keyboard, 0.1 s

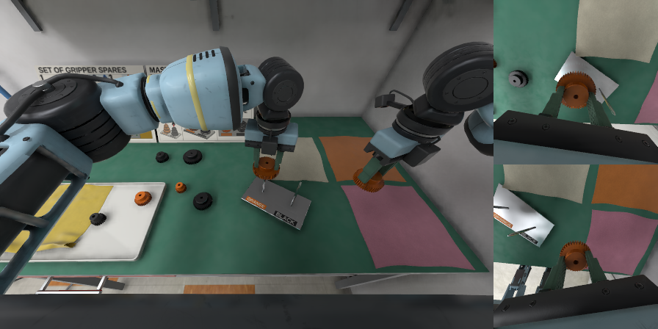R 288 296 232, 0 100 0, 94 0 35, 37. L 54 332 295, 0 100 0, 98 0 -17, 43. Base. Head 0 49. Camera 1309, 0 75 66, 100 0 0

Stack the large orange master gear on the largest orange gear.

R> x36 L> f2 x10
